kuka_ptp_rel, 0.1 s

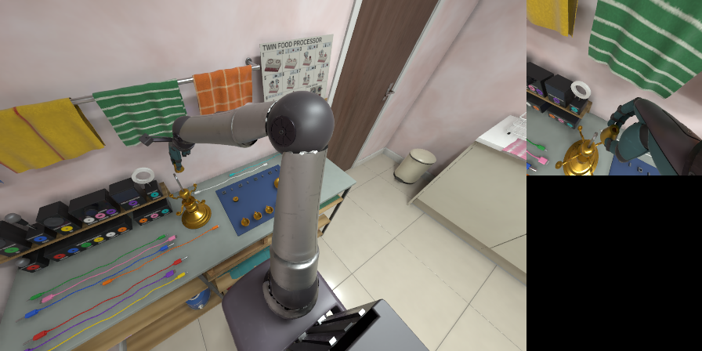R joints 25 23 45 96 -24 29 33, 598 144 1185, 1 26 -96, 100 0 1, 20, tips 15 30 124, 24 64 125, 6 66 126, -10 43 56, -22 42 51. Torso joints 770. Base. Camera 10 113 1655, 58 -35 -74, -52 -86 0

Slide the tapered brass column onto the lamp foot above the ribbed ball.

PTP_REL {A1 -0.89, A2 0.34, A3 -0.75, A4 0.36, A5 -0.67, A6 -0.75, A7 0.79}
GRIP(5.1)
